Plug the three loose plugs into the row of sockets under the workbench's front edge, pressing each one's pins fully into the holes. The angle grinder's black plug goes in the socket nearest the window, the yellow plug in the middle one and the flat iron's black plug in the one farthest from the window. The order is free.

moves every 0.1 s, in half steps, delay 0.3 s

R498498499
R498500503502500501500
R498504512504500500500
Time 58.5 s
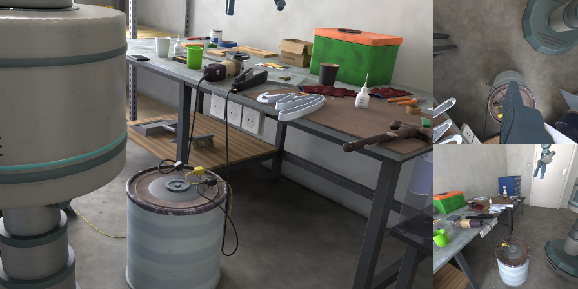C522 R511519489501600501400500508090e460382453

R496512528507498499500
R496520544512498500500
R496526560514498499500
R497532571516498500500
R495536579519496499500
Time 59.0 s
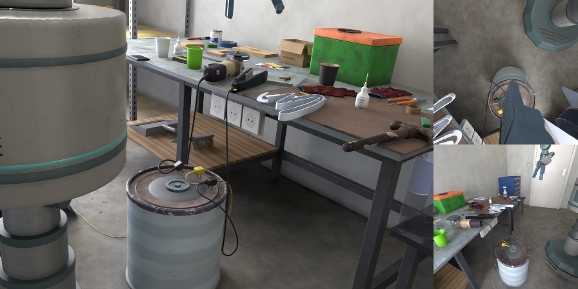C522 R511522495500600506400500508090e463384456

R495538582519496499500
R496536580519498499500
R496536580519498499500
R495534579519498499500
R496534578519498499500
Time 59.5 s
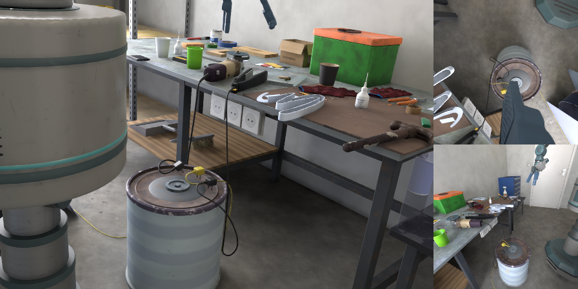C522 R511532514500598518400499505090e468390465

R498532574519498499500
R498532574517498498500
R497532576517498498500
R496532578518496501500
R497532579518496501500
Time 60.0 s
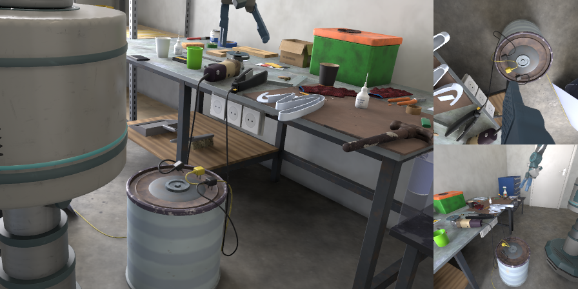C522 R510543537500594534400499503090e474402479

R497532579518498501500
R496530573516498500500
R499526564517498498500
R498518549515498497500
R498510533513500498500
